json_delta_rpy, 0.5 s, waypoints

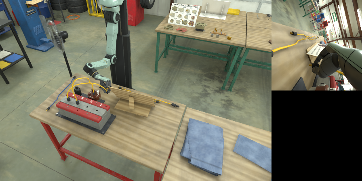R 577 -2 82, 54 20 -82, -5 98 20, 3, tips 18 40 148, 23 71 150, 8 55 76, -14 51 67. Base. Camera 1749 381 1186, -73 -8 -67, -9 100 -2

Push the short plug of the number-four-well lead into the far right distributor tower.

{"arm": {"position": {"x": 18.9, "y": -31.6, "z": 114.0}, "rotation": {"roll": -1.9, "pitch": -7.0, "yaw": -2.8}, "grip": 0.00, "thumb": {"thumb_x": 8.7, "thumb_y": 34.0, "thumb_z": -15.0}, "index": {"index_x": 4.3, "index_y": -31.4, "index_z": -15.8}, "middle": {"middle_x": 0.0, "middle_y": -0.8, "middle_z": 0.5}, "ring": {"ring_x": 0.0, "ring_y": -0.1, "ring_z": -0.1}}, "base": {"forward": 0.0, "left": 0.0, "turn_left": -0.1}}
